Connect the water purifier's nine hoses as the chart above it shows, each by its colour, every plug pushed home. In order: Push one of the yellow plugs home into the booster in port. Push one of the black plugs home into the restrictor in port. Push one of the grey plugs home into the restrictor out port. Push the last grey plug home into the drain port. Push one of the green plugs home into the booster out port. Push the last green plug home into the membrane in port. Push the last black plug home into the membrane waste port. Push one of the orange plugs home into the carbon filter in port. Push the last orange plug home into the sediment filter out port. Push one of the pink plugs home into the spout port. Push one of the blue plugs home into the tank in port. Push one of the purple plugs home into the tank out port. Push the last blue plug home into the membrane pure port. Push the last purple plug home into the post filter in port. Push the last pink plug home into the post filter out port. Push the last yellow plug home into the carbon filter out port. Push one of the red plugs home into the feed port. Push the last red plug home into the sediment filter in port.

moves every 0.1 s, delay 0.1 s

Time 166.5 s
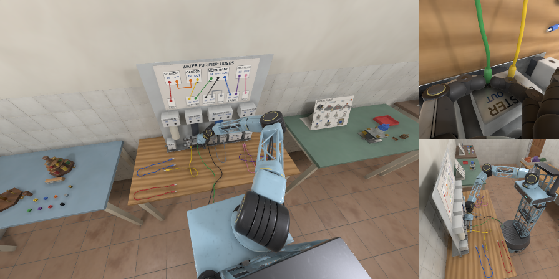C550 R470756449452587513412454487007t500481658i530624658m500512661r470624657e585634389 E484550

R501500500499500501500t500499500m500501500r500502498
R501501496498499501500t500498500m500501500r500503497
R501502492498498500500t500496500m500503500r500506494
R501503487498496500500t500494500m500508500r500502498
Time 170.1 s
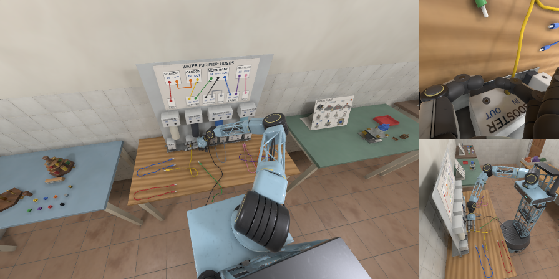C550 R471758440451587506414453481019t500478658i530624657m500520660r470619662e589636387 E484550

hold
hold
hold
hold
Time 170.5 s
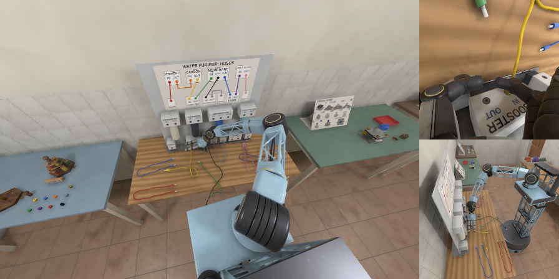C550 R471758440451587506414453481019t500478658i530624657m500520660r470619662e589636387 E484550

hold
hold
hold
hold
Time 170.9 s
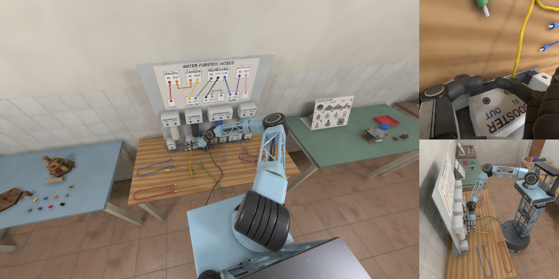C550 R471758440451587506414453481019t500478658i530624657m500520660r470619662e589636387 E484550

hold
hold
hold
hold
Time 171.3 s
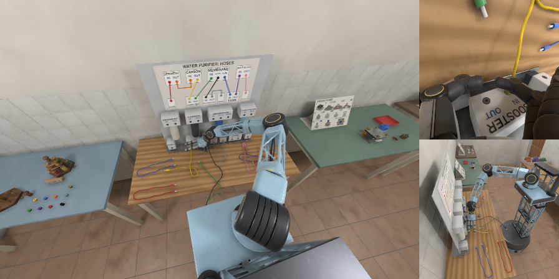C550 R471758440451587506414453481019t500478658i530624657m500520660r470619662e589636387 E484550

hold
hold
hold
hold
